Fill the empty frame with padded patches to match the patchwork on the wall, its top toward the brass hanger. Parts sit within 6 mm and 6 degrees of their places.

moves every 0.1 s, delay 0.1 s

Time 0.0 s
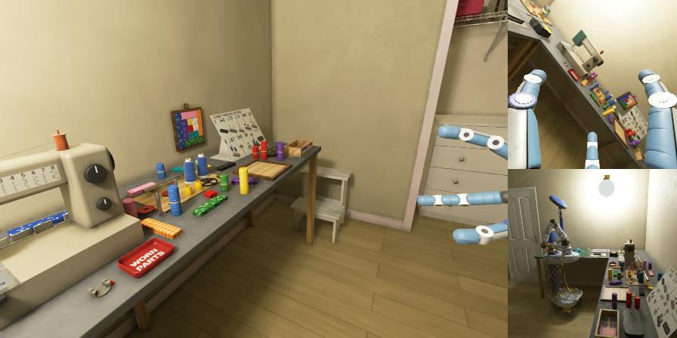C521 R569542329405507531526464590142t500418647i571541647m429541647e590469286

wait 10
R500498500t500506500i495497500m505497500
R500497500t500512500i490494500m510494500
R500496500t500511500i490494500m510494500
R500496500t500509499i491495499m509495499
R500496500t500506500i491495500m509495500
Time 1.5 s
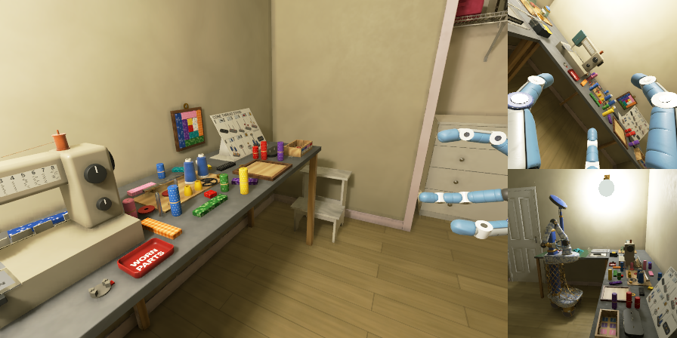C521 R569541329405508531526464590124t500430647i561535647m439535647e589469286

R500496500t500505500i490495500m510495500
R500496500t500506500i490494500m510494500
R500495500t500507500i490494500m510494500
R500495500t500508500i490494500m510494500
R499496500t500508500i490494499m510494499
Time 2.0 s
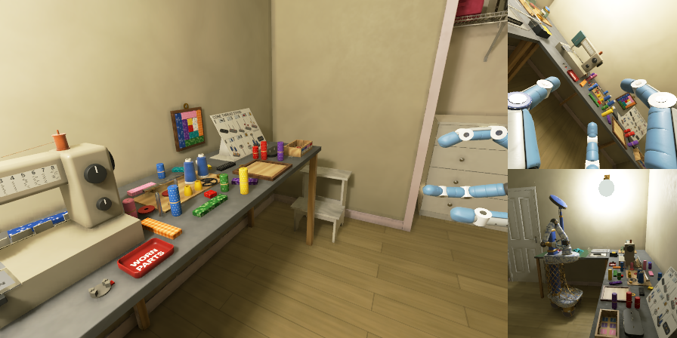C521 R569539329405508531526464590096t500440647i546527647m454527647e587468285

R500497500t500508500i490494496m510494496
R500497500t500508500i490494491m510494491
Rt500509500i495497495m505497495
Rt500510497i497498495m503498495
R500499500t500512492
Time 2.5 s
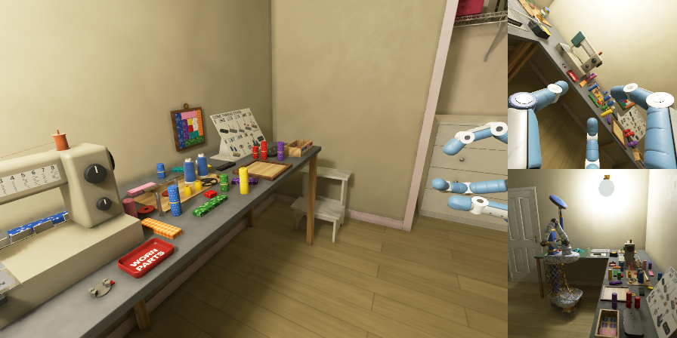C521 R569537329405508531526464590066t500453647i533519640m467519640e586467285

Rt500505498i496498498m504498498
Rt500509501i488493495m512493495
Rt500502498i500500499m500500499
R500498500t500506496i497498499m503498499
R500491500t500510493i492495497m508496497e500491500
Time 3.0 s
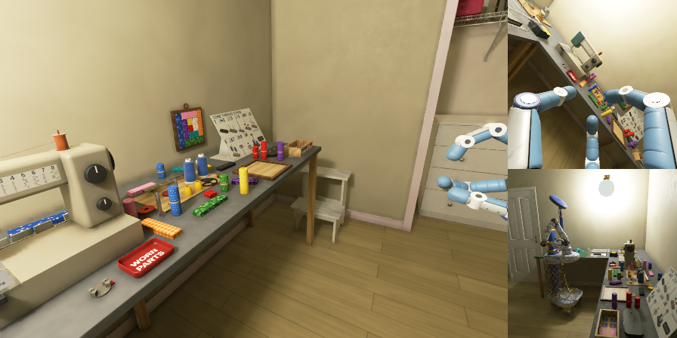C521 R569537329405507531526464590049t500465642i527515636m473515636e586467285

R499483500t500499497i504503501m496503501e500482500
R500477500i506504502m494504502e500477499
R500475500e498477499
R500475500e498478499
R500480500t500499500e501480501
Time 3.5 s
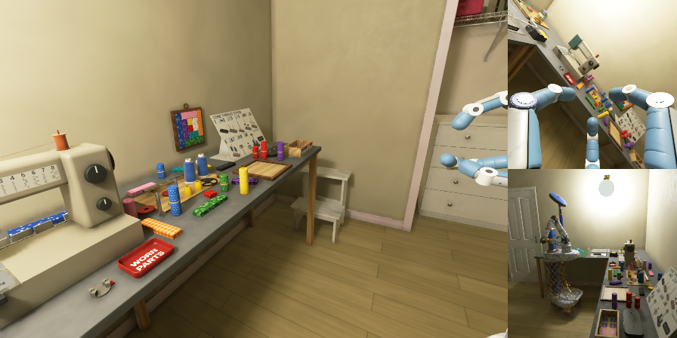C521 R569526329405508531526464590055t500464638i530518638m470518638e585458284

R500489500m499500500e505485502
hold
hold
hold
hold
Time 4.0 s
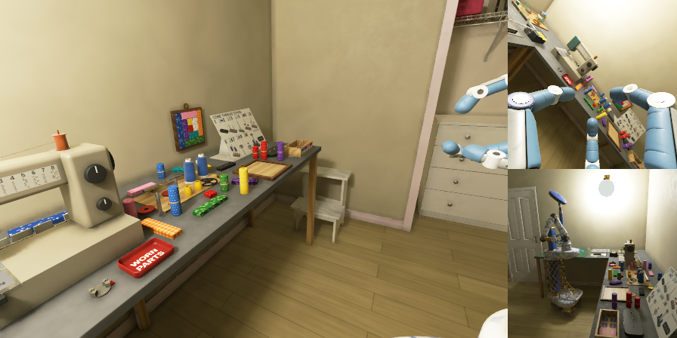C521 R569522329405507531526464590057t500464638i531518638m468518638e587452285

hold
B501499500
B504497500
B510495501
B515492501
B520489501
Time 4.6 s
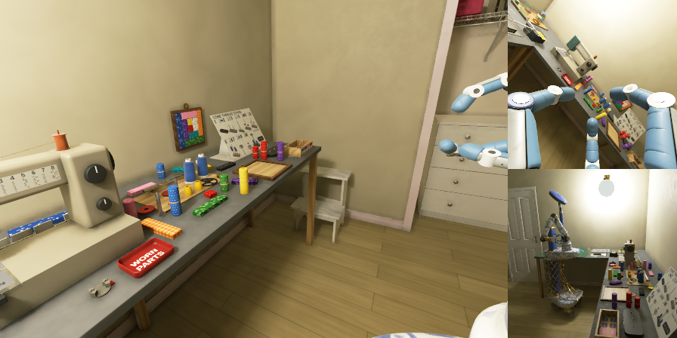C521 R568522331405507531526464590057t500464638i531518638m468518638e586452286

B524486501
B529484502
B533481503
B537479503
B541477502
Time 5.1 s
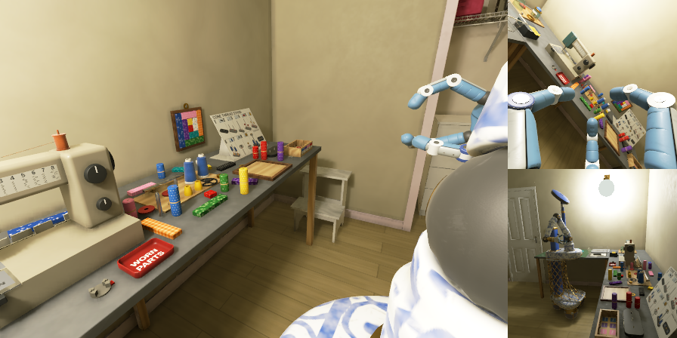C521 R561522345405507530526464590057t500464638i531518638m468518638e579452301

B545475502
B548473503
B550472504
B551471504
B553470503
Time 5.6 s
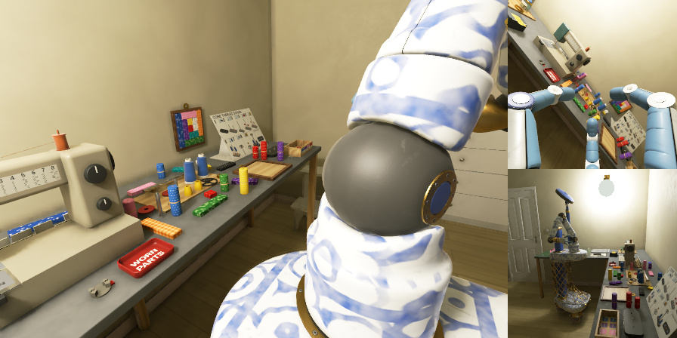C521 R548522371405507529525464590057t500464638i531518638m468518638e566452327

B554470503
B555469504
B555469504
B556469503
B554470503
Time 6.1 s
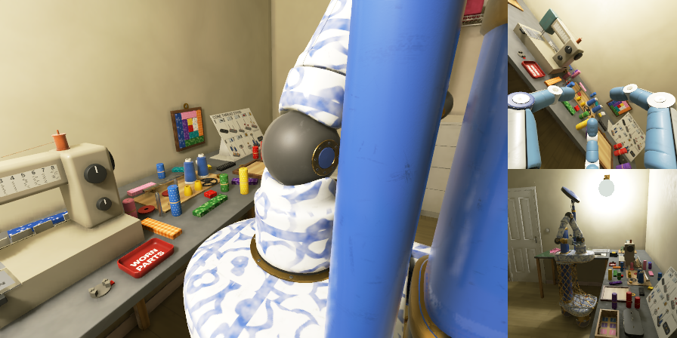C521 R533522401404507528523464590057t500464638i531518638m468518638e552452357

B553470504
B551471504
B549472503
B546474503
B544476503
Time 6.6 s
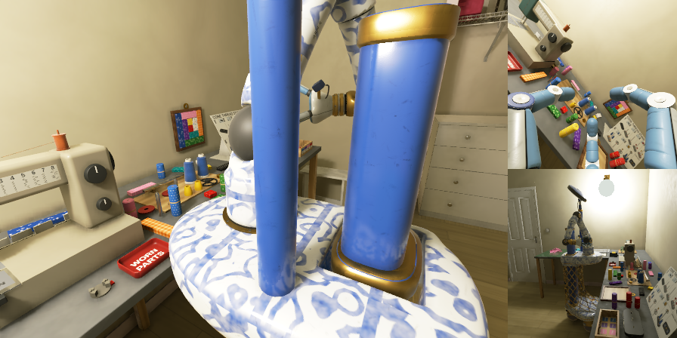C521 R517522430404508527522464591057t500464638i531518638m468518638e537452386

B540478502
B536479502
B532482502
B528484502
B523487502
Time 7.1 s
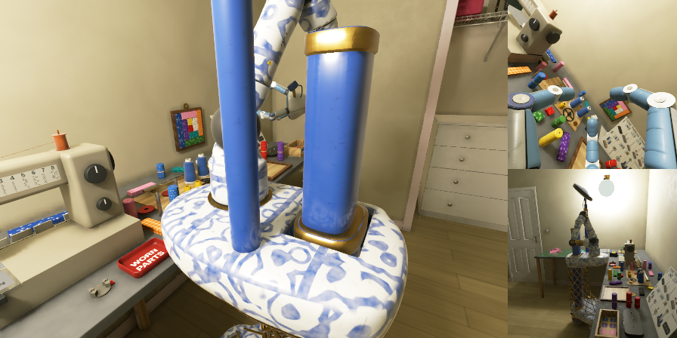C521 R506522451404507526522464591057t500464638i531518638m468518638e525452408

B518490501
B513493501
B509495500
hold
hold
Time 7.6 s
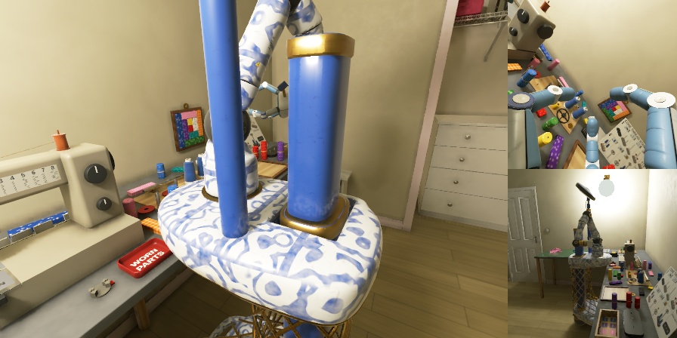C521 R500522460404508525521464591057t500464638i531518638m468518638e520452417

hold
hold
hold
hold
hold
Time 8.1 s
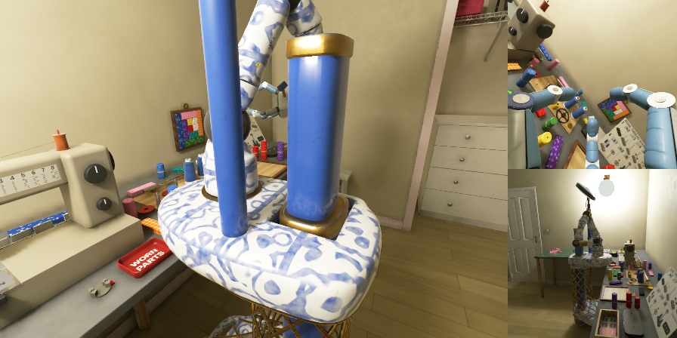C521 R500522460404507525521464591057t500464638i531518638m468518638e520452417

R493505502497495497500
R486510505494490495500
R479515508492486492500
R475518510491483489500
R473518512491481486500
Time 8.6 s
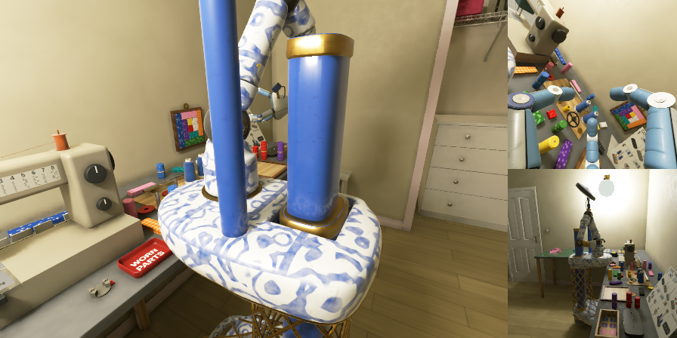C521 R494527462402518508503472596057t500464638i531518638m468518638e519453421

R472517514493482484500
R471516517496483483500
R470514520499483482500
R466513523502483482500
R461512525505484483500
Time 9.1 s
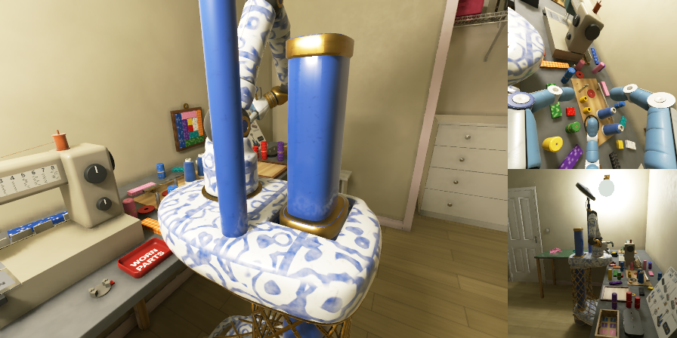C521 R479537471415546474464485592057t500464638i531518638m468518638e510453431

R456511526507485484500
R453510526509487486500
R450509523509488489500
R448508518508489492500
R447508514508490495500
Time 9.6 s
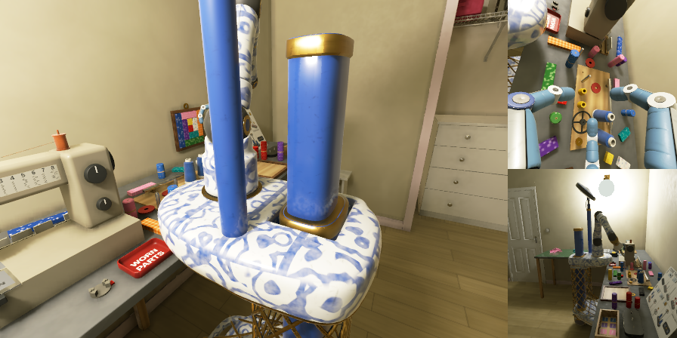C521 R455544484439569461437487577057t500464638i531518638m468518638e497454439

R447507511508491496500
R446508506507492497500
R446508502506492499500
R446508498506492500500e482508511
R446507495505493501500
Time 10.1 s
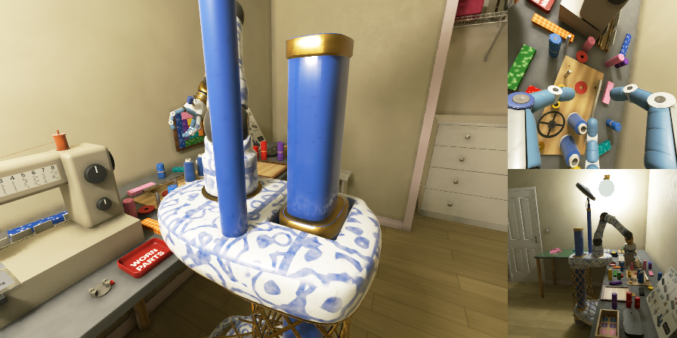C521 R426548488450577461424483563057t500464638i531518638m468518638e485458447

R447507492504494501500
R447508489504493502500
R448508486504493502500
R449508483503494502500
R450507479502495503500
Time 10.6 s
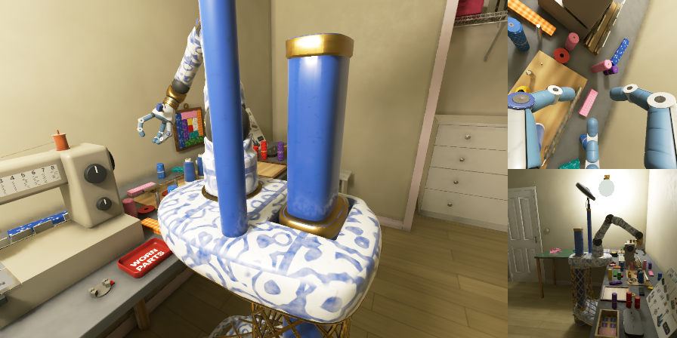C521 R397552483454579460417477550057t500464638i531518638m468518638e473463452

R452507477502495503500
R453508475502495503500
R453507474502495504500
R454508471501495504500
R456508469500495503500
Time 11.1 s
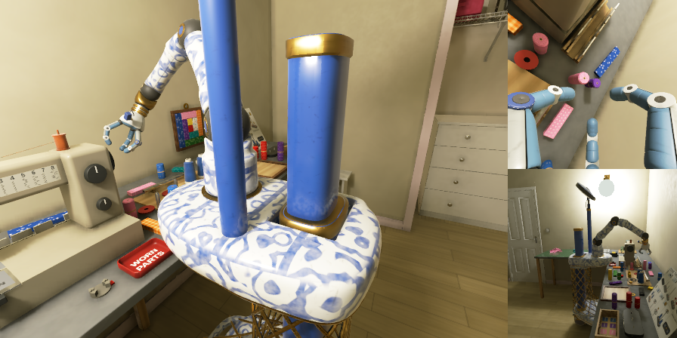C521 R370556469454578458413471541057t500464638i531518638m468518638e459469453

R458508467499495503500
R460508465499496503500
R462508463499496503500
R463509461498496503500
R463510461497496503500
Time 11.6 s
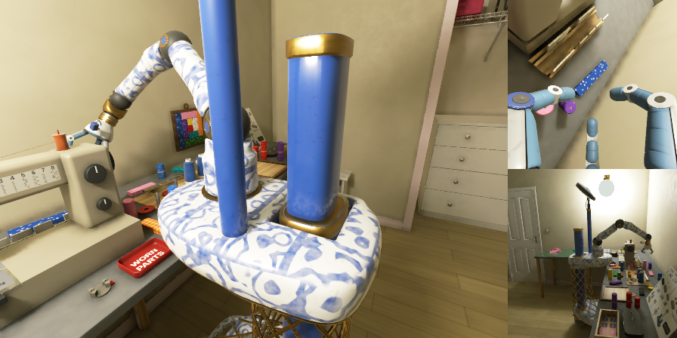C521 R348561451455575452411468533057t500464638i531518638m468518638e445476452

R464512463497497503500
R465520467498497503500
R468530473499497503500
R472540484
R479544493499500501500
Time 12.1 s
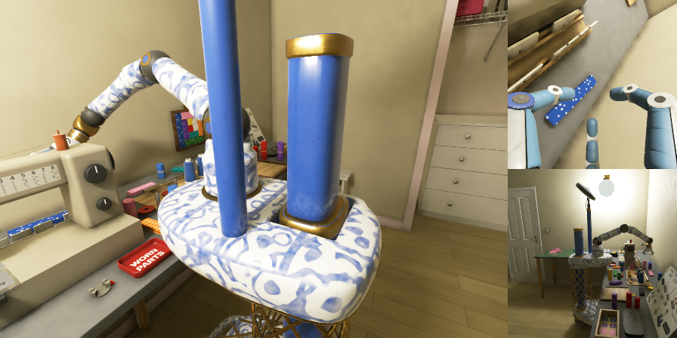C521 R329572433455571446411465529057t500464638i531518638m468518638e430489449

R486540499
R491530502
R496516502
hold
hold
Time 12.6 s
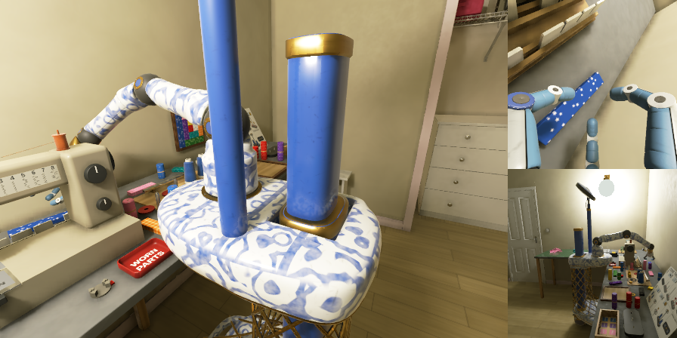C521 R323588432454570446411465529057t500464638i531518638m468518638e422505449

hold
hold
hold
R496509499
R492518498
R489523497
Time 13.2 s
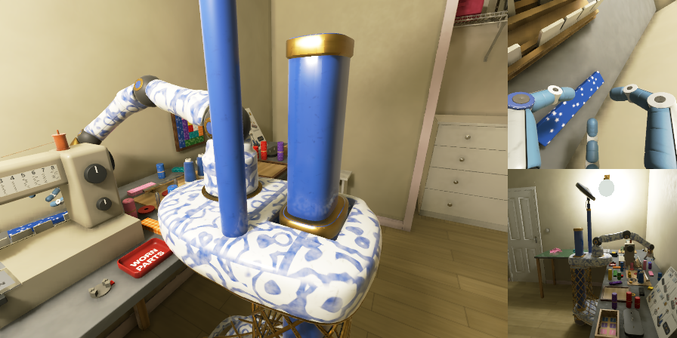C521 R322590432454571446411465529057t500464638i531518638m468518638e421506449

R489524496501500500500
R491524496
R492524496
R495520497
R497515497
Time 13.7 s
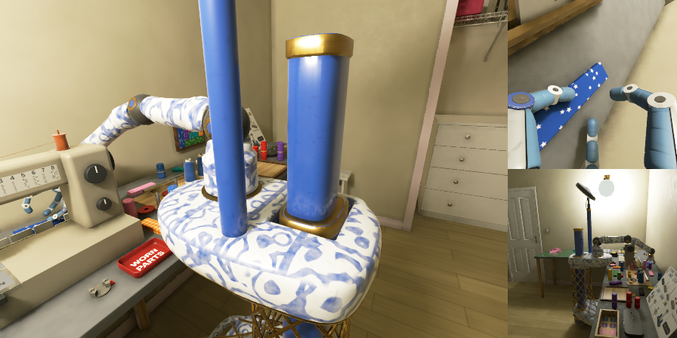C521 R317603430455571446411465529056t500465637i531518638m468518638e416519445

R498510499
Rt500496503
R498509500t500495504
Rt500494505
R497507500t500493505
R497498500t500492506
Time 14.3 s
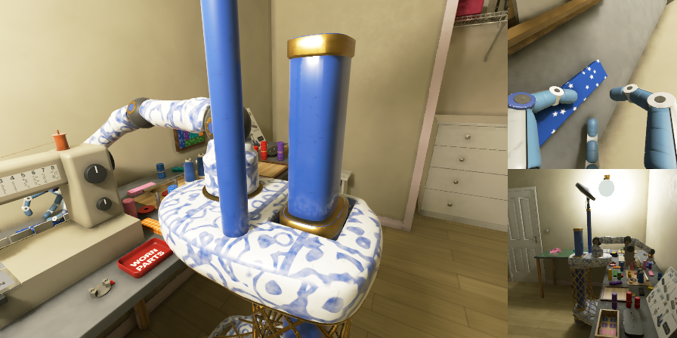C521 R318604430456571446410466529054t500468635i531518638m468518638e415522444

R499489499t500492505
R509484498503500501500t500493504
R520482500505501499500t500498500
R523488501505501498500t500503498
R519495501504500498500t500504497
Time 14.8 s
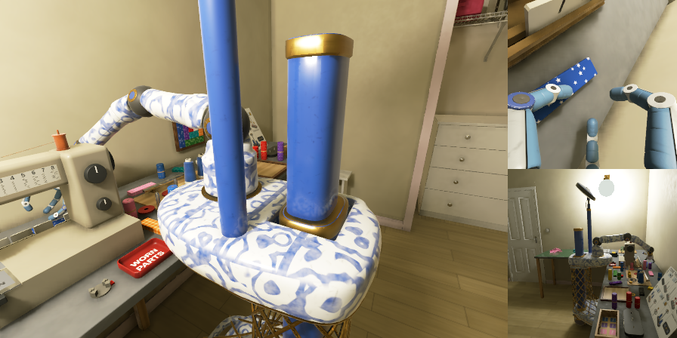C521 R321598430455574449411465528060t500459641i531518638m468518638e418511446

R511499500t500503498
hold
hold
hold
R502501499501496499500t500499502i502501502m499501502
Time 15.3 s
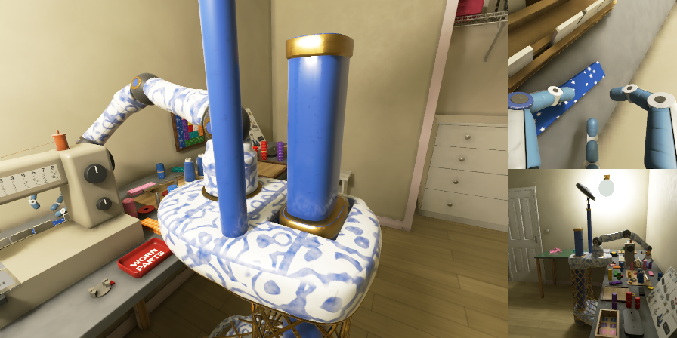C521 R326597430457576452410466527057t500463638i531518638m468518638e420504447

R505503497502492497500
R506504495503489497500
R506504494503487497500
R507505494503486497500
R507507494503487497500
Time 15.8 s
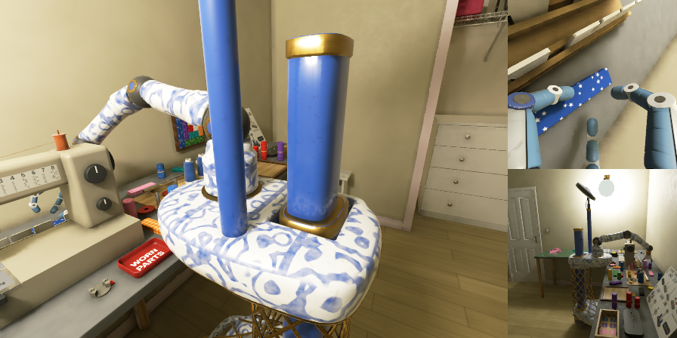C521 R329599428467580449406469512061t500462640i533519640m467519640e418507444

R506511495503489498500
R504515496502492498500
R502515498501496499500
R501512500
R500506501
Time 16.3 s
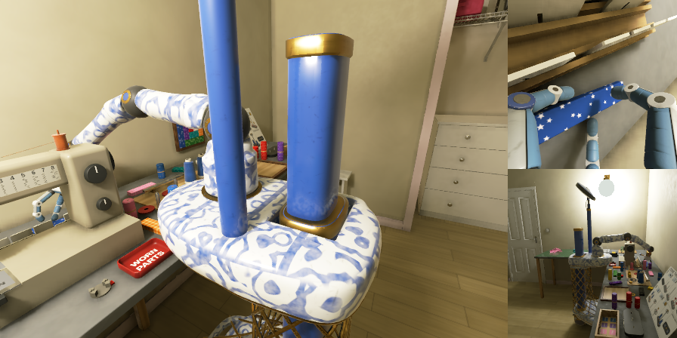C521 R332605426479583448404472494060t500462640i533519640m467519640e414514441

R500502500
hold
hold
Rt500502498i497498497m502499497
Rt500506493i495497494m504497494
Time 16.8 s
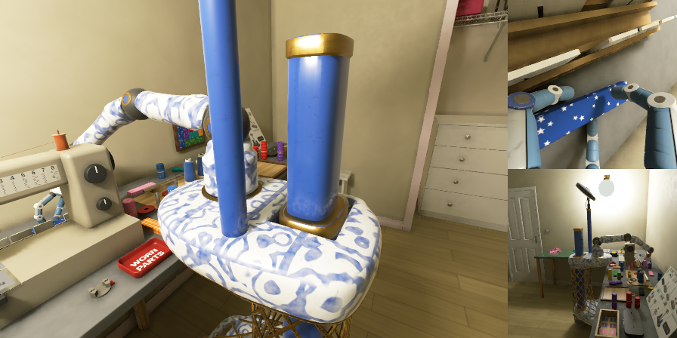C521 R332607426479583448404472494060t500462640i533519640m467519640e414515441

hold
Ri496498496m504498496
Ri497498498m504498498
Rt500502502i497498499
Rt500507502i489493495m512493495
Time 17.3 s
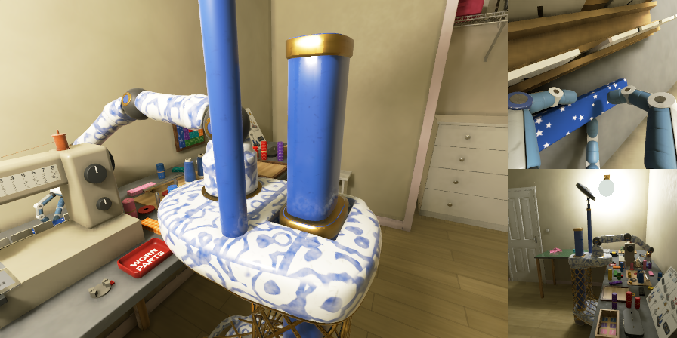C521 R332607426479583448404472494048t500467633i527515633m473516634e414515441

Rt500514498i482490490m518488490
R500498500t500517495i482490489m520487488
R500489500t500513495i487492493m518485488
R500479500t500514490i496497500m512483492
R501473500t500511491i503502505m503483496
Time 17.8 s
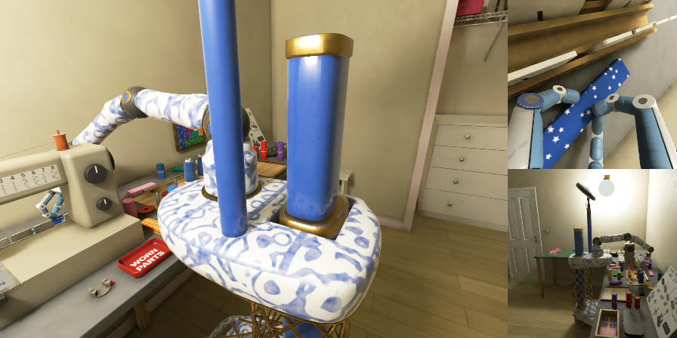C521 R332604426479583448404472494026t500471636i507504623m484519632e414513441

R500471500t500510492i506504506m499485498
R500469500t500508495i507504505m500486497
R500466500t500506497i506503504m501489497
R500461500t500505498i505503503
R500455499t500504498i504502502m504492496
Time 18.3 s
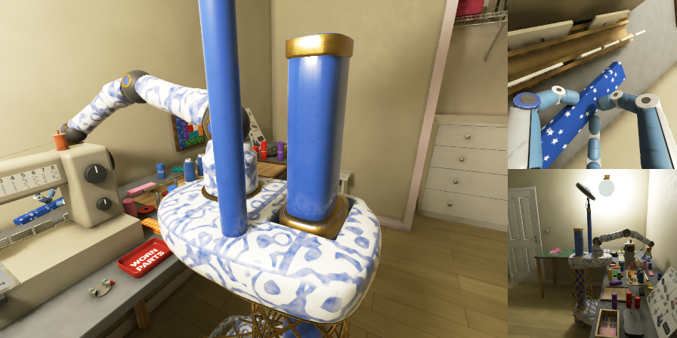C521 R332587426479583448404472494033t500471634i514508630m477517635e417502441

R500450499i503502501
R501446500t500504498m504494497
R503445502500500500500
R507447504500503499500
R518457512499510499500
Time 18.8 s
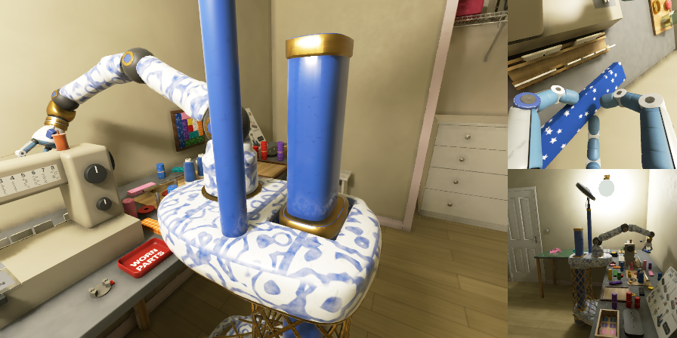C521 R333559426478583448404472495037t500470634i518510632m477516635e421488438

R530470522497516499500i501501501
R540487529497521500500
R544502531497524499500
R545508531497525499500
R545509532496524499500t500504499m504495498
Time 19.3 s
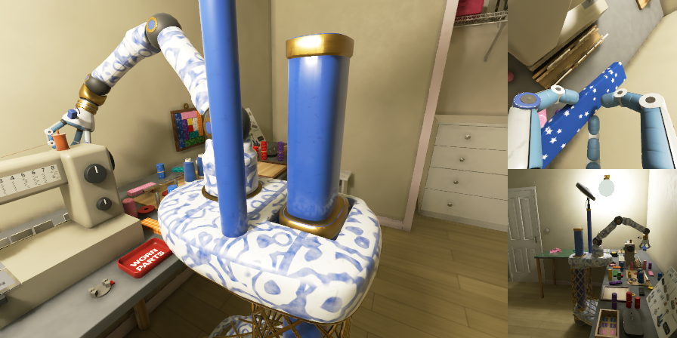C521 R351550439462581456408473530037t500470634i519511632m477516635e441468440

R546509532497524500500
R545509531497524500500
R545509530497524500500
R544509531497524500500
R544509531497525500500
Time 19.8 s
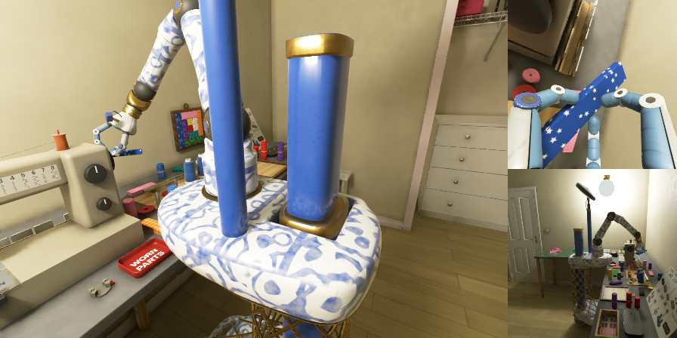C521 R375555456444578472432476569037t500470634i519511632m477516635e462457439

R544508531497524501500
R544508531497524501500
R544509531497524501500
R544509531497524502500
R543509530498524502500
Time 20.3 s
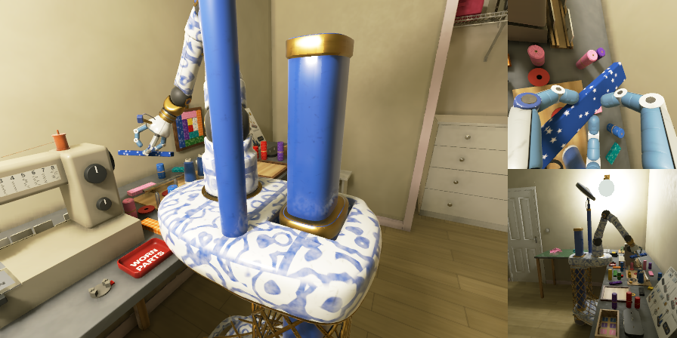C521 R398560474435576496470479593037t500470634i519511632m477516635e476452437

R538508527498522501500
R531506522499518501500
R518503512500510501500
R506501504500503500500
hold
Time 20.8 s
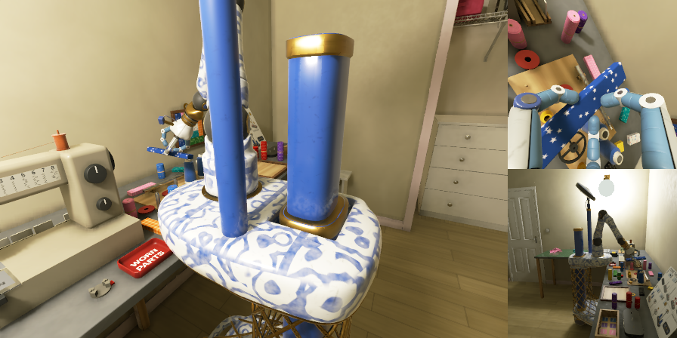C521 R414563485434574514500482598037t500470634i519511632m477516635e485452437

hold
hold
hold
B499499500
B498496500
B496492500
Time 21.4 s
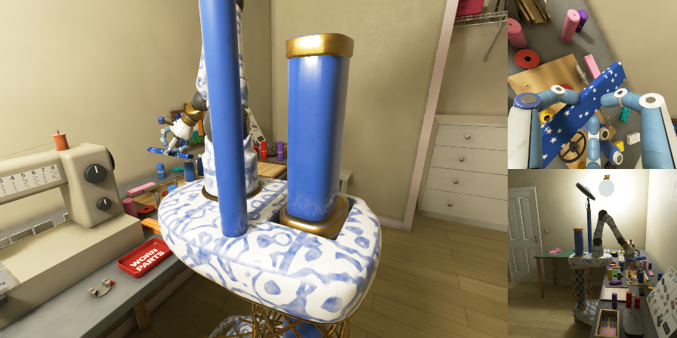C521 R414563485435574514500481598037t500470634i519511632m477516635e485452437

B494487500
B491482501
B489478501
B487475501
B485472501
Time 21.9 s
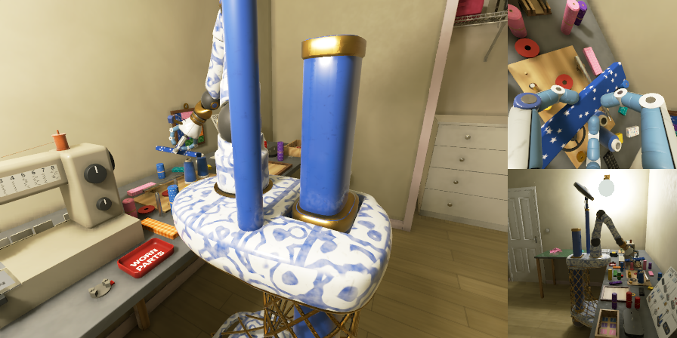C521 R423563490434574514500481598037t500470634i519511632m477516635e493452441

B484468501
B482465501
B481462501
B480460501
B479458501
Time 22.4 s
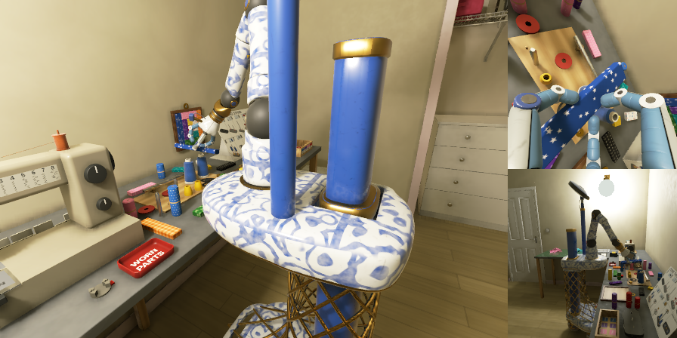C521 R440563500434574514499481598037t500470634i519511632m477516635e509452451

B478457501
B478456501
B478456501
B477456501
B478456501
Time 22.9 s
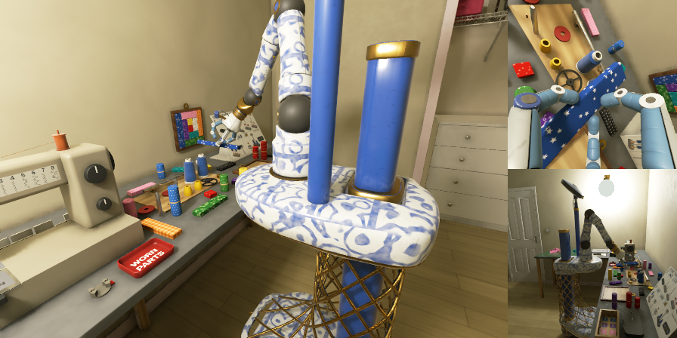C521 R462563513434574513499481598037t500470634i519511632m477516635e531452465

B478457501
B479459501
B480461501
B482463501
B483466501
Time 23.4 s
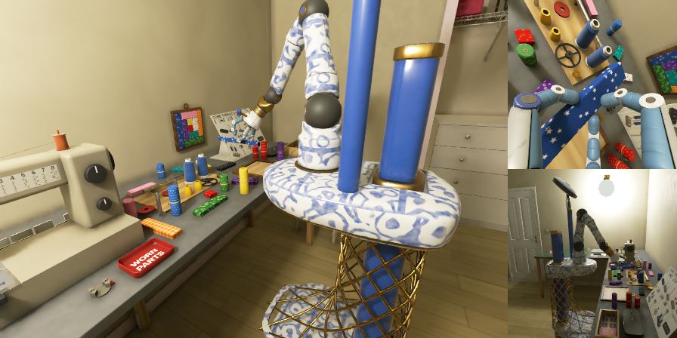C521 R483563526434574513499481598037t500470634i519511632m477516635e553452477

B484469501
B485472501
B488476501
B490480501
B492484500
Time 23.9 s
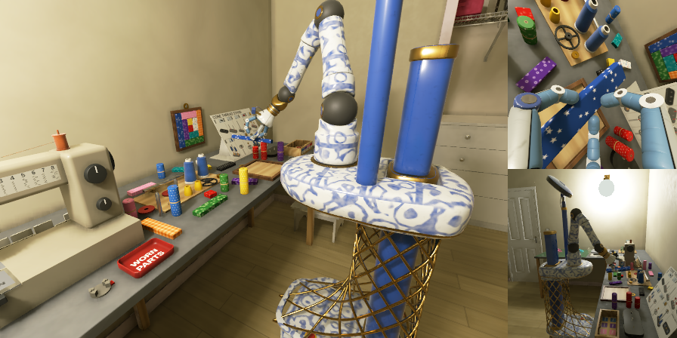C521 R498563534434574513498481598037t500470634i519511632m477516635e568452487

B494488500
B496492500
hold
hold
hold
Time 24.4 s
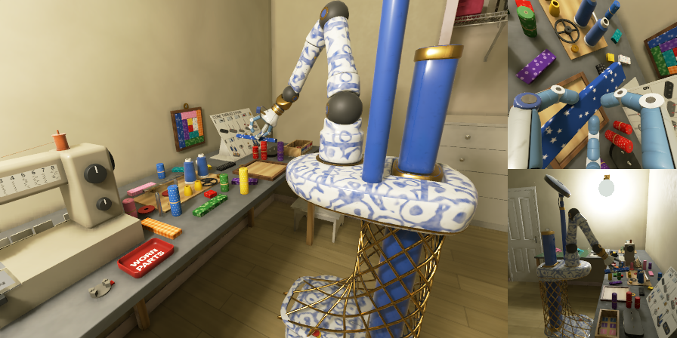C521 R502563537434574513498481598037t500470634i519511632m477516635e574452490

hold
hold
R499512500501500498500
R498525500503500496500
R498537501504500495500
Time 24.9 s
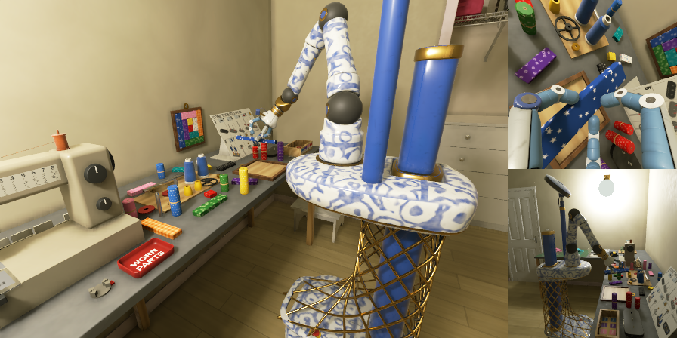C521 R501567537436575514498480598037t500470634i519511632m477516635e574453492

R498545501505501493500
R498548500505500492500
R498547500504500492500
R499537501504500493500
R500526501503501495500
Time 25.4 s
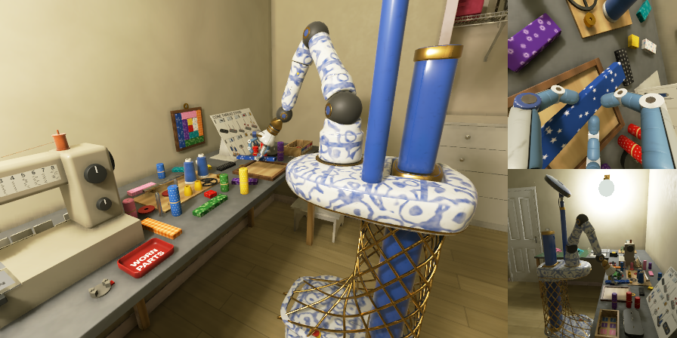C521 R500591537445581519494474596037t500470634i519511632m477516635e563463505

R500513501502501497500
hold
hold
hold
hold
hold
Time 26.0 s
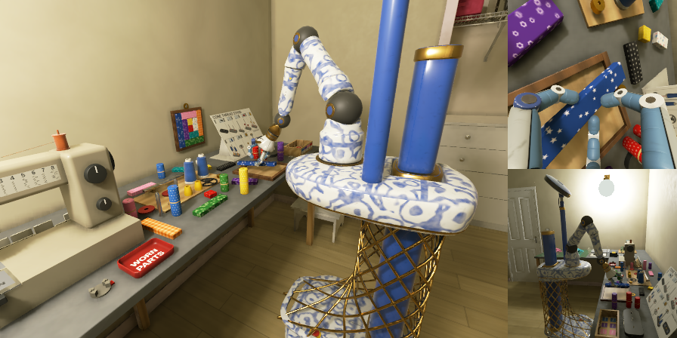C521 R501596537448583521494472596037t500470634i519511632m477516635e553467506

R499500499
R499499499
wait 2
R500500500
hold
R500502498501501500500
